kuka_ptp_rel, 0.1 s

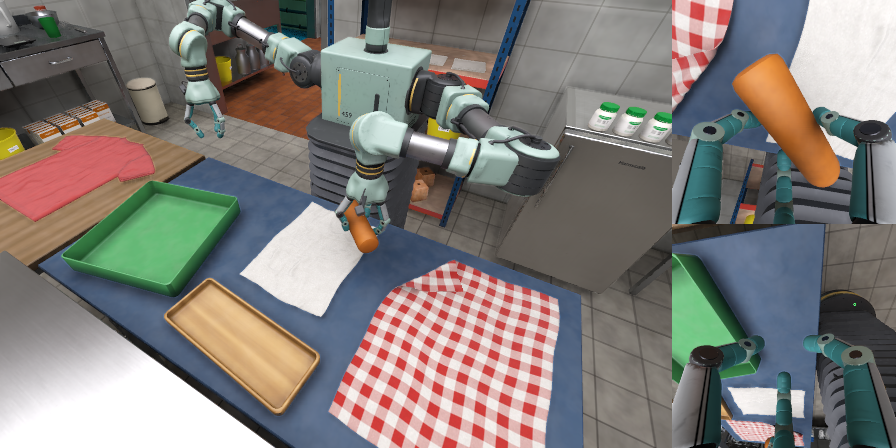R joints 5 110 0 127 -94 87 45, 331 -396 173, 11 12 -99, -81 58 -2, 51, tips 0 -34 147, 29 17 147, -29 17 147. L joints 94 42 -86 123 -122 115 -2, 408 168 116, 0 0 -100, 71 -71 0, 60, tips 0 45 147, 30 -18 146, -30 -17 146. Torso joints 304. Base. Camera 927 373 647, -63 -34 -70, -49 87 1

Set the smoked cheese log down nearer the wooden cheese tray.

R: PTP_REL {A1 3.65, A2 -2.41, A3 -3.71, A4 0.52, A5 -0.71, A6 0.46, A7 0.72}
R: GRIP(51.4)
L: GRIP(44.9)
